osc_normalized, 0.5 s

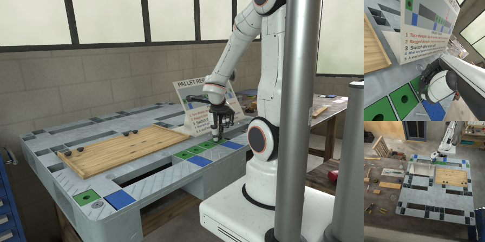R 459 -218 1001, 1 0 -100, 51 -86 0, 24, tips 21 43 176, 34 89 178, 8 87 178, -15 61 80, -31 60 72. Base. Camera -249 589 1396, 73 -62 -28, -66 -75 -6

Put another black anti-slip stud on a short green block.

[0.000, 0.000, 0.000, 0.000, 0.000, 0.000, 0.49, -0.001, -0.043, -0.001, 0.001, 0.025, 0.000, 0.000, 0.035, 0.001, 0.000, 0.000, 0.000, 0.000, 0.000, 0.000, 0.000, 0.000, 0.000]
